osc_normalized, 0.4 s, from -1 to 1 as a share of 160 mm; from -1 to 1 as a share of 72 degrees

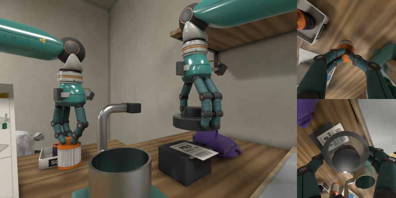R 548 17 1039, 1 -1 -100, -88 -48 -1, 101, tips 0 -61 146, 12 58 146, -12 57 146. L 484 338 977, 0 0 -100, -9 -100 0, 7, tips 0 12 145, 12 -11 146, -12 -13 146. Base. Head 17 0. Camera 193 27 1083, 95 30 0, 30 -95 0

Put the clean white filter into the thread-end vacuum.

[0.000, 0.000, 0.000, 0.000, 0.000, 0.000, -0.36, 0.000, 0.000, 0.000, 0.000, 0.000, 0.000, 0.000, 0.000, 0.000, -0.362, -0.256, 0.373, 0.000, 0.000, 0.000, 1.00, 0.000, 0.000, 0.000, 0.000, 0.000, 0.000, 0.000, 0.000, 0.000, 0.000, 0.000, 0.000, 0.000, 0.000]
